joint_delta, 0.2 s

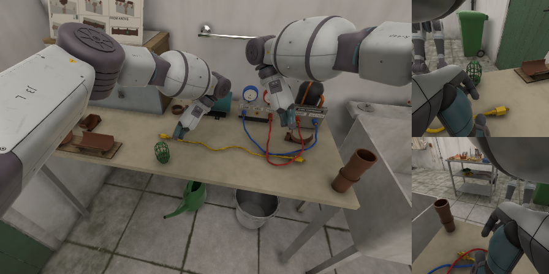R joints 127 9 -116 58 -69 115 48, 801 -119 179, 14 -47 -87, -99 -12 -10, 20, tips 24 30 134, 25 86 136, 9 54 92. L joints 121 21 -125 61 -73 107 49, 775 302 53, 5 57 -82, 100 2 8, 20, tips 24 -30 133, 25 -87 135, 9 -55 93. Torso joints 415. Base. Head 16 43. Camera 224 23 591, 70 19 -69, 27 -96 0

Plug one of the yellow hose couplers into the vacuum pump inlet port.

R503470470464561510529501t500500500m500500500 L503537510516512487489499t500500500i500500500m500500500 B500500500
